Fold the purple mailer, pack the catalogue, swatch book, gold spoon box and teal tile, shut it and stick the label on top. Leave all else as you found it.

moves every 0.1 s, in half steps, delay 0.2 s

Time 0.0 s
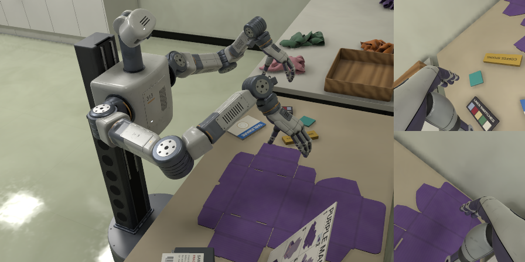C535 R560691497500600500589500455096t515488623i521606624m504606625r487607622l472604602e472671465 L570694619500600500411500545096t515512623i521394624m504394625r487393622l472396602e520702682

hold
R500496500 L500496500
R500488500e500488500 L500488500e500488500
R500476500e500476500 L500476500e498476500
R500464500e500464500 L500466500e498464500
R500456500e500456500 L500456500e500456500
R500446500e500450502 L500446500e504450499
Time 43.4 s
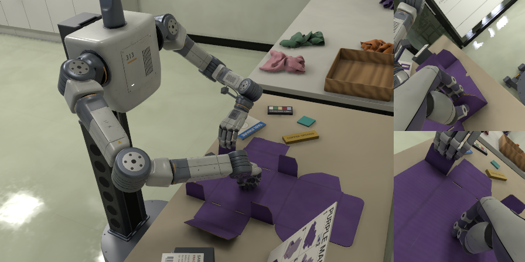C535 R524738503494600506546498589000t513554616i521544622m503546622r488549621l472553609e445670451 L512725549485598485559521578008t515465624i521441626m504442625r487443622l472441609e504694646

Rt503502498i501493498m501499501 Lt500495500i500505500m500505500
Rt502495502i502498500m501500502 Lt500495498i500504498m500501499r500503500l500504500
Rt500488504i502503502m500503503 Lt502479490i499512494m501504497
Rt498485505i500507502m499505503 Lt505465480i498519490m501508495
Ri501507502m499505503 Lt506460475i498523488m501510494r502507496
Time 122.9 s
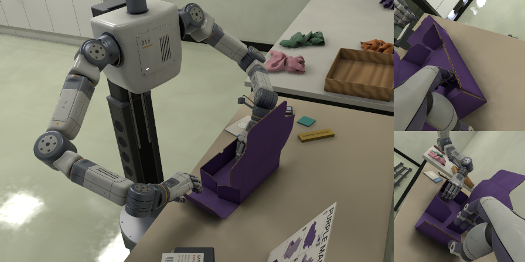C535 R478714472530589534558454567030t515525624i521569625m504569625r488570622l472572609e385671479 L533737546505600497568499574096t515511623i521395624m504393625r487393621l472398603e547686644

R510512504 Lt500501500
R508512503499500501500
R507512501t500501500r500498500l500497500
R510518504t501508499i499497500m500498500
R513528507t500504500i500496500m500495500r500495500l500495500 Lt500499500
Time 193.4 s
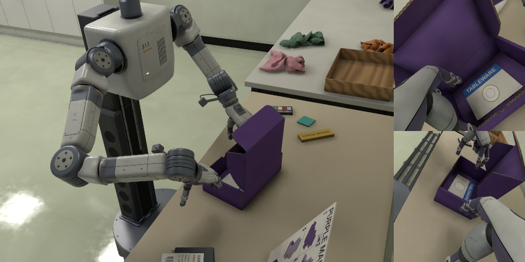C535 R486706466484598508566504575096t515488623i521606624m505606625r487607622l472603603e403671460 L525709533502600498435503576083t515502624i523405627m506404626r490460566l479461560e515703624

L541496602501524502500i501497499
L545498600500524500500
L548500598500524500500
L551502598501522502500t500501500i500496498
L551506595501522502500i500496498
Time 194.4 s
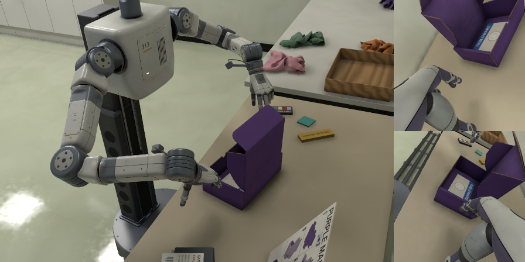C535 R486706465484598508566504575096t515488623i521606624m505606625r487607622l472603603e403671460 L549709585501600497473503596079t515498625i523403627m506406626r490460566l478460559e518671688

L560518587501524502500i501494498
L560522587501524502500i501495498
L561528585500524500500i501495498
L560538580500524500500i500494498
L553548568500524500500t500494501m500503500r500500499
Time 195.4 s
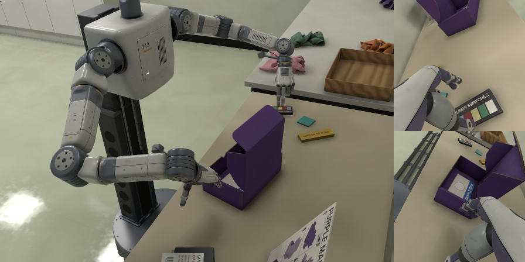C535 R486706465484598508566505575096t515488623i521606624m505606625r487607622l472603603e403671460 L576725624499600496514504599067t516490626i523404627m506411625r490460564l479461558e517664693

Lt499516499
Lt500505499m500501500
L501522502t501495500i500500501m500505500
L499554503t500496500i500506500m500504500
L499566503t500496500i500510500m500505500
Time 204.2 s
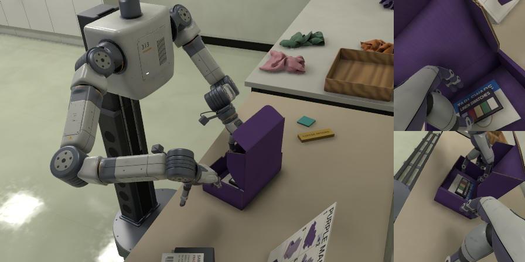C535 R486706465484598508566504575096t515488623i521606624m505606625r487607622l472603603e403671460 L525714516502600498424503565061t515490625i524414626m507414625r490460565l478461559e516700609

L525478607502518499500
L535484603503518501500e529476617
L548486598501518502500e529466619
L559488593501518502500e522458621
L571492585500518500500e516450615
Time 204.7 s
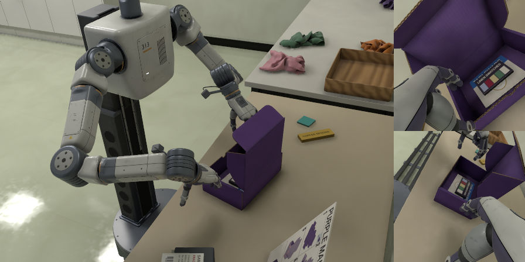C535 R486706465484598508566504575096t515488623i521606624m505606625r487607622l472603603e403671460 L529707542502600498436503577068t515495624i524412626m506412625r490460566l478461560e522699635

L580494577500516500500e514442607
L589500565501516502500
L596502555500518500500
L602508542500518500500
L605516531500516500500
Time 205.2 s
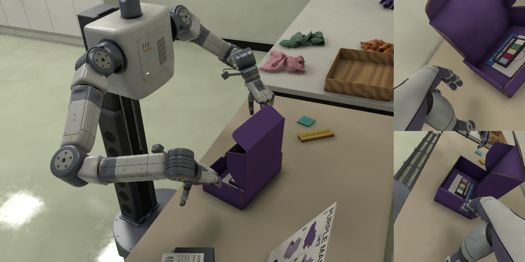C535 R486706465484598508566504575096t515488623i521606624m505606625r487607622l472603603e403671460 L547705564501600498449503586068t515495624i524412626m506412625r490460566l478461560e527685664

L606524521500516500500
L606534513500518500500
L595548504500518500500
L583564500499518498500
L554570499499518498500
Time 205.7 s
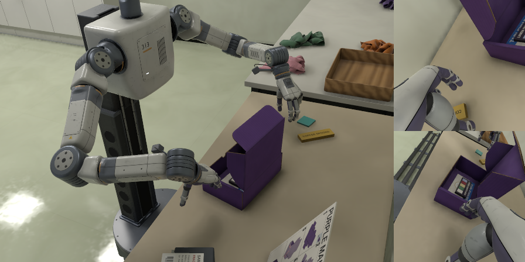C535 R486706465484598508566505575096t515488623i521606624m505606625r487607622l472603603e403671460 L575710571500600498463502593068t515495624i524412626m506412625r490460566l478461560e531678668

L529564501501516497500
L510538501501510497500
hold
hold
L499498498500500500500
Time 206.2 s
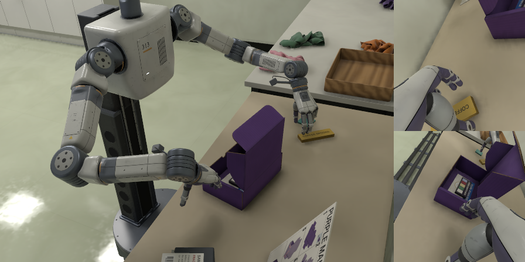C535 R486706465484598508566505575096t515488623i521606624m505606625r487607622l472603603e403671460 L588725571501600497477503597068t515495624i523412626m506412625r490460566l478461560e533681660

L504500500t500499500i500501500
L523500502
L541502505500502500500
L556506507
L563512505500504500500
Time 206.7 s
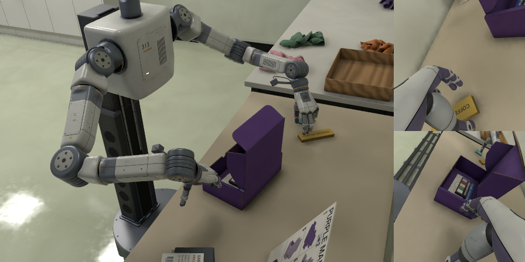C535 R486706465484598508566505575096t515488623i521606624m505606625r487607622l472603603e403671460 L590725572501600497477503597067t515495624i523413626m506412625r490460566l478461560e533681659

L554516506
L538522504500502500500t500498500i500499500
L521532503t500493500i500502500m500502500l501500499
L507542500t500494500i500504500m500505500l501500500
L500544500t500494500
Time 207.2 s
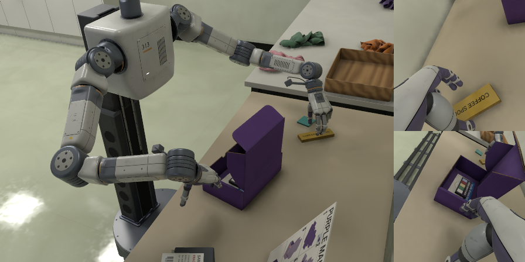C535 R486706465484598508566505575096t515488623i521606624m505606625r487607622l472603603e403671460 L603729573500600497480503598067t515494624i523413626m506412625r490460566l478461560e538680650

L500536500i500504500m500505500
L500518500i500501500m500501500
L500506500t500494500i500503500m500503500r500500499l500500499
Lt500498500i500501500m500501500r501500500l500499500
L500502500t500493500i500504500m500504500r500500498l500499499
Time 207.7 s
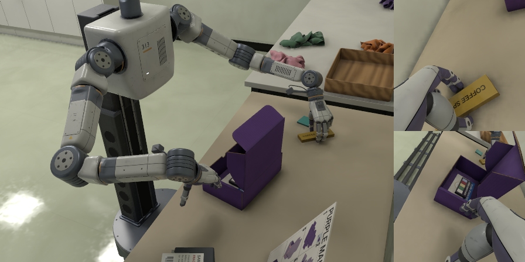C535 R486706465484598508566505575096t515488623i521606624m505606625r487607622l472603603e403671460 L604738573500600497480503598055t515487624i523417626m506418625r490460566l479461560e537682647

Lt501489499i500506499m500506499r500500497l501500497
Lt501486498i500507499m500507498l501500497
Lt501487498i500507499m500507499r500500497
Lt500489498i500507499m500507499r500500497l500500498
Ll500500498
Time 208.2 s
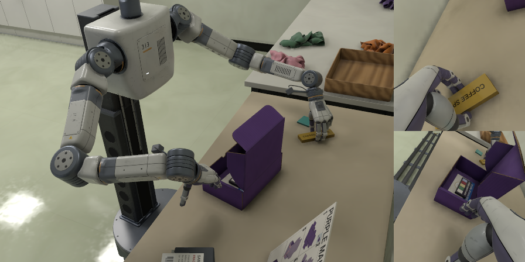C535 R486706465484598508566505575096t515488623i521606624m505606625r487607622l472603603e403671460 L604738573501600497480503598040t516478624i523423625m506424624r490460563l479461557e537682647

Lt500489498i499507499m500507499r500500497l500500498
L500502500r500499497l500499498
Lt501488498l500499498
L500504500r500499498l500499498
hold
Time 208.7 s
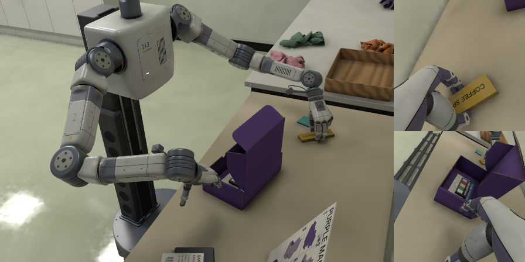C535 R486706465484598508566505575096t515488623i521606624m505606625r487607622l472603603e403671460 L604738573501600497480503598037t515478624i523425625m507426625r490460559l479460554e537682647

Lr499499498l500499498
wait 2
L500496500r500498499
L500484500
L502464499
L500446500
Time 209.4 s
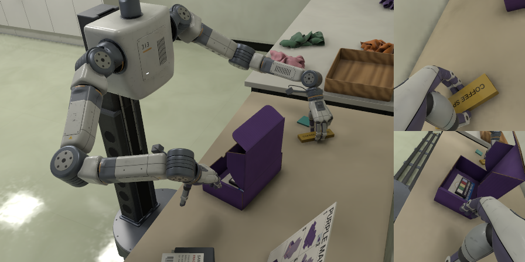C535 R486706465484598508566505575096t515488623i521606624m505606625r487607622l472603603e403671460 L604737573500600497480503598037t516478624i523425625m507426625r490458556l478459551e537682647

L487432499500494500500
L470426498500486500500
L444430493500484500500
L421436488500484500500
L404448483500484500500
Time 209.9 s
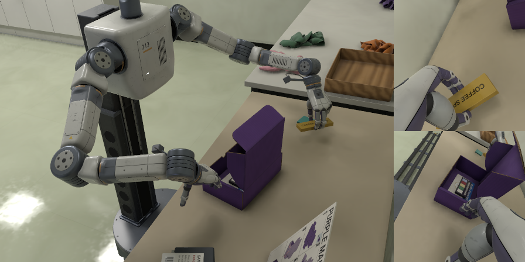C535 R486706465484598508566504575096t515488623i521606624m505606625r487607622l472603603e403671460 L600722573501600497473503596037t516478624i523425625m507426625r490457555l478459551e537679653

L399458479498482501500
L396470474499482503500
L395476469499484503500
L395482465501484502500
L397484461500484500500
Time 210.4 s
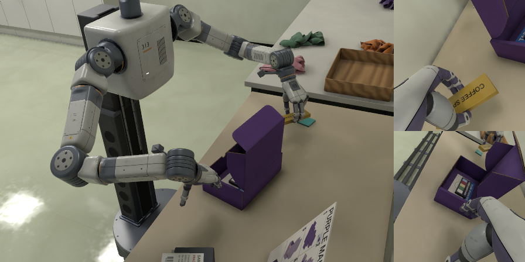C535 R486706465484598508566504575096t515488623i521606624m505606625r487607622l472603603e403671460 L575710568502600497459503591037t516478624i523425625m507426625r490457555l478459551e532679664

L398488458500484500500
L402490454499484503500
L403496448501482502500
L407498440500482500500
L412500433500484500500
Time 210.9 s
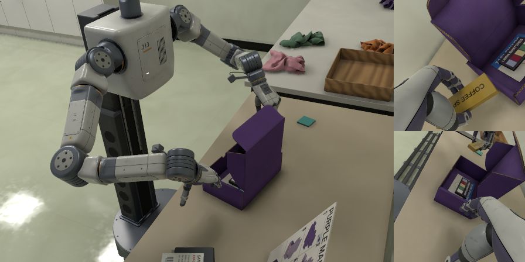C535 R486706465484598508566505575096t515488623i521606624m505606625r487607622l472603603e403671460 L548707557501600497446503584037t516478624i523425625m507426625r490457555l478459551e529686658

L418502427500484500500
L429506417501484502500
L440510410501484502500
L461512402500484500500
L479516400500484500500
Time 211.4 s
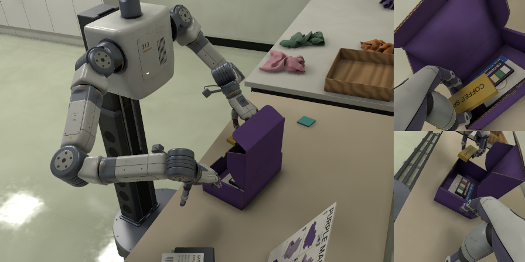C535 R486706465484598508566505575096t515488623i521606624m505606625r487607622l472603603e403671460 L527708538501600498433503574037t516478624i523425625m507426625r490457555l478459551e523698633

L498516411500484500500e484494415
L510514434500486500500
L512508464499490498500
hold
L500500500
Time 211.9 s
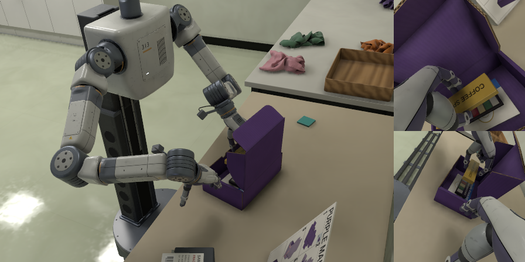C535 R486706465484598508566505575096t515488623i521606624m505606625r487607622l472603603e403671460 L524711516502600499423502564037t516478624i523425625m507426625r490457555l478459551e518699608

hold
L500506500
L504532495
L508562490
L507582493
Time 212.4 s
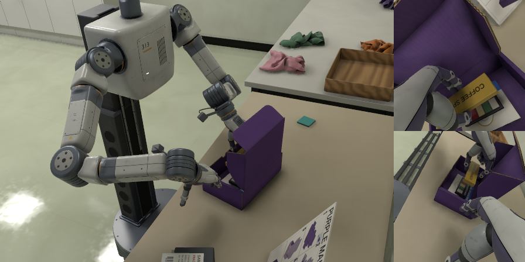C535 R486706465484598508566505575096t515488623i521606624m505606625r487607622l472603603e403671460 L524712515503600498423503564037t516478624i523425625m507426625r490457555l478459551e517699607

L502584499
L498566501
L498540501e498506511
L500518500
Lt501491498i500504500m499505499
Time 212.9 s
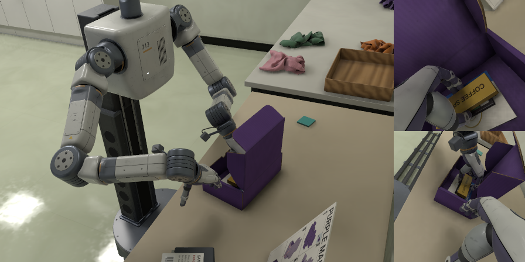C535 R486706465484598508566505575096t515488623i521606624m505606625r487607622l472603603e403671460 L525731514502600498423503564037t516478624i523425625m507426625r490457555l478459551e513703611

Lt500497500i500501500m500502500
Lt500501500i500499500m500499500
Lt500503500i500497500m501496500
Lt500505500i500495500m500494500
Lt500511500i500491500m500490500r500502504l500501504
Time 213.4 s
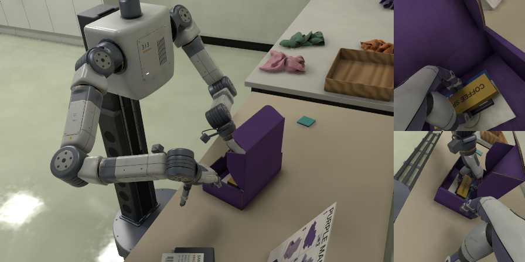C535 R486706465484598508566505575096t515488623i521606624m505606625r487607622l472603603e403671460 L525732514503600498423503564040t515479624i523424625m506425625r490457555l478459551e513703612

Lt500512500i500495500m500490501l500501503
Lt500508500m500490501r500502507l501502506
Lt500502500m500499500l500500503
L500500500t500499500m500503500l500500503
Lt500498500r500500502l500500502
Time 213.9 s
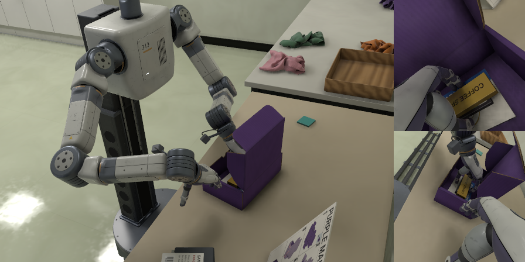C535 R486706465484598508566505575096t515488623i521606624m505606625r487607622l472603603e403671460 L525733514502600498423503564061t515491624i523417625m507413625r490459561l478460555e513703612

Lr500500502
Lr500500502
Lr500500502l501500501
hold
L500494500l501500501
L500466500
L500434500
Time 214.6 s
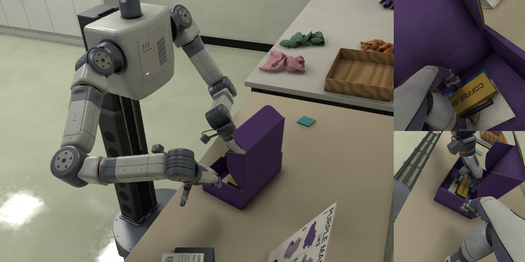C535 R486706465484598508566505575096t515488623i521606624m505606625r487607622l472603603e403671460 L525733514502600498423503564057t515489624i523417625m507417625r490459565l479460559e513703612

L500416500
L499418506t500506500i500494500m500495500
L493438533t500512500i500487500m500488500
L491460567e516500544
L502480596501502502500i500493500
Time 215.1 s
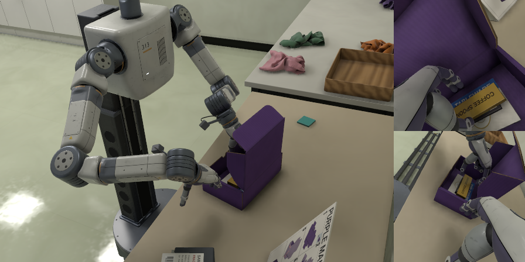C535 R486706465484598508566505575096t515488623i521606624m505606625r487607622l472603603e403671460 L525717514503600498423503564059t515490624i523416625m507416625r490459566l479460559e516700608

L518488607t500503500
L538496608500502500500
L553502602500502500500
L566506596e521474615
L573506589503502501500
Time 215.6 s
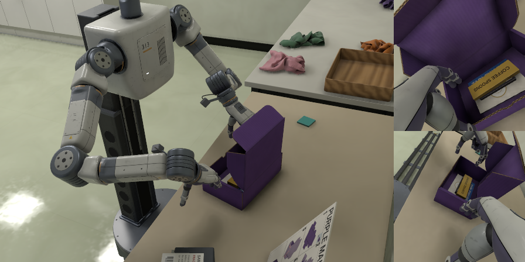C535 R486706465484598508566504575096t515488623i521606624m505606625r487607622l472603603e403671460 L528711537502600498424503565082t515502624i523405625m507405625r490459566l479460559e520701628

L580506584
L584508579500502500500
L589506576
L589506573500502500500
L592506570
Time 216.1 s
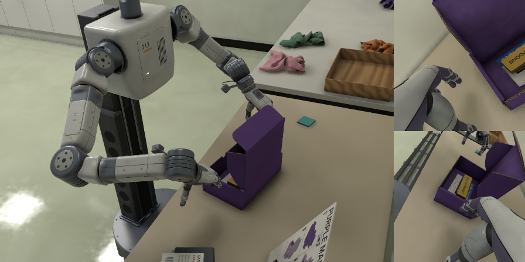C535 R486706465484598508566504575096t515488623i521606624m505606625r487607622l472603603e403671460 L547712561502600498425503566082t515502624i523405625m507405625r490459566l479460559e524692657

L593508569
L593508569
L595508567500502500500
L594510566
L596512565
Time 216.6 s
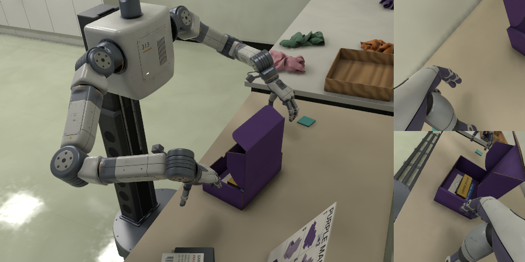C535 R486706465484598508566504575096t515488623i521606624m505606625r487607622l472603603e403671460 L571714579502600498426502567082t515502624i523405625m507405625r490459566l479460559e525679674

L591522565499502498500
L585532562
L562544548
L537548529
L515534512502502499500
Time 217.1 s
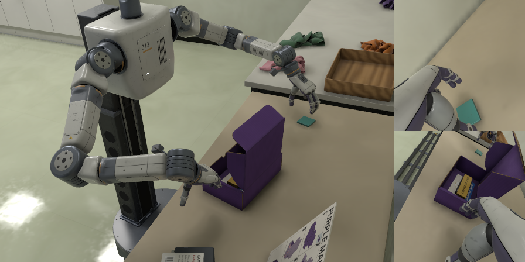C535 R486706465484598508566504575096t515488623i521606624m505606625r487607622l472603603e403671460 L596719596502600498427503568082t515502624i523405625m507405625r490459566l479460559e526672679

hold
L500500500500500500500
L499500498
L500506500t500498500i500501500
L502534499t500493501i500504501m500503500
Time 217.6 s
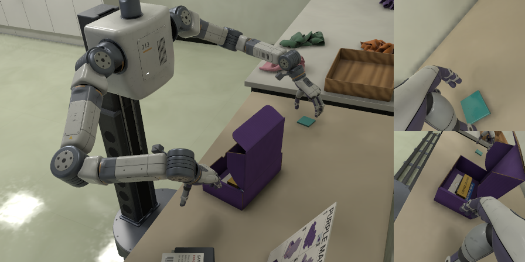C535 R486706465484598508566505575096t515488623i521606624m505606625r487607622l472603603e403671460 L601726600502600498428503569082t515502624i523405625m507405625r490459566l479460559e526674678

L502564499t500494500i500506500m500505500
L499564498t500495500m500505500
L499542498t500497500i500503500m500505500
L500520500t500498500m500502500
Lt500491500i500504500m500505500r500500499l500500499
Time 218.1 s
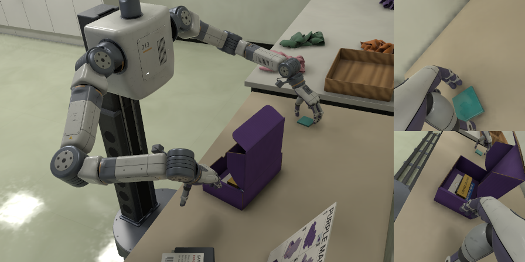C535 R486706465484598508566505575096t515488623i521606624m505606625r487607622l472603603e403671460 L601736600502600498427503569071t515496624i523410625m507409625r490459566l479460559e525678676

Lt500496500i500502500m500502500r500501500l500501500
Lt500491500i500505500m500505500r500500498l500500498
Lt501485499i500507500m500507499r500500497l500500497
Lt501481499i500509500m500509499l501500497
Lt501482498i500509499m500509499r500500497l501499498
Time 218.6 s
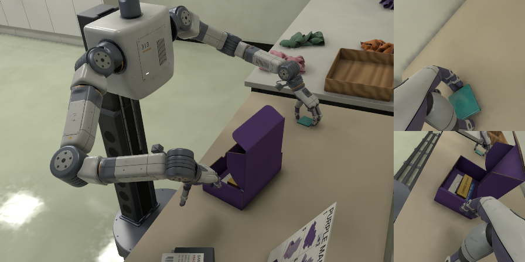C535 R486706465484598508566504575096t515488623i521606624m505606625r487607622l472603603e403671460 L601738600502600498427502569064t515493624i523414626m507414625r490460565l479461559e525679675

Lt501483498i499509499m499509499r500500497l501499498
L500506500t501483498i499509499m499509499l500500498
Lt501482497r500500497l500500498
Ll500500498
Lr500499497l500499498
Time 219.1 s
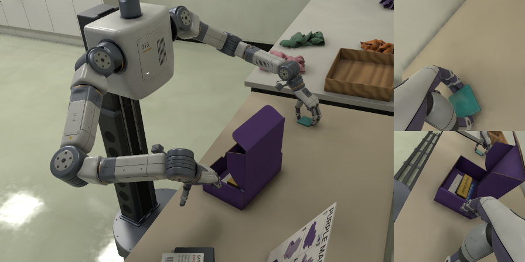C535 R486706465484598508566504575096t515488623i521606624m505606625r487607622l472603603e403671460 L601738600502600498427502569053t515487624i523419625m506419625r490460560l479460554e525679675

hold
L500508500
Lt501482498m500509498r499499499l500499499
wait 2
L500510500r500499499
L500516500
L500524500
hold
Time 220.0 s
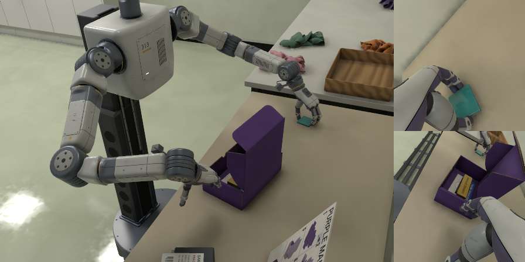C535 R486706465484598508566504575096t515488623i521606624m505606625r487607622l472603603e403671460 L601738600502600498427503569053t515487624i523419625m506419625r490458556l478458551e525679675

hold
hold
L499506503
L499486503
L500464500
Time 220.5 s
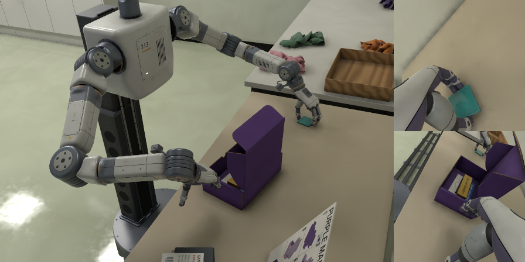C535 R485706465484598508566504575096t515488623i521606624m505606625r487607622l472603603e403671460 L601738600501600499427502569053t515487624i523419625m506419625r490457556l478458551e525679674

L499442498
L487428494499498498500e507468519
L473424487e505466523
L451430475500498500500
L429440462
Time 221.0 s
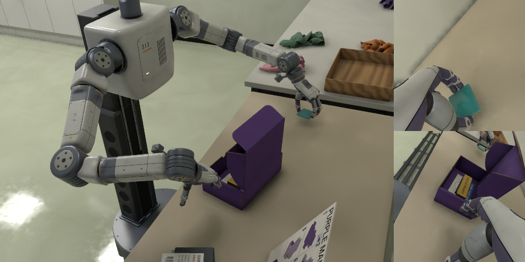C535 R486706465484598508566504575096t515488623i521606624m505606625r487607622l472603603e403671460 L599725599502600498427503568053t515487624i523419625m506419625r490457556l478458551e526674678

L414450455
L411460450500498500500
L409470446
L409478442
L412482440
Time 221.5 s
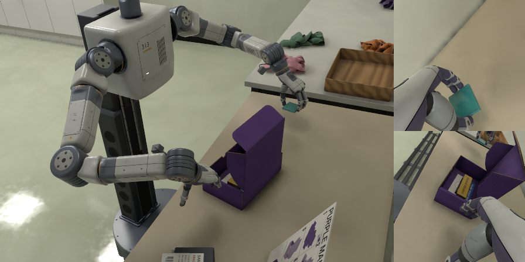C535 R486706465484598508566505575096t515488623i521606624m505606625r487607622l472603603e403671460 L579712589503600498426503567053t515487624i523419625m506419625r490457556l478458551e525671681

L410484437
L411488435500498500500
L412492433
L417494429
L418494427501500502500
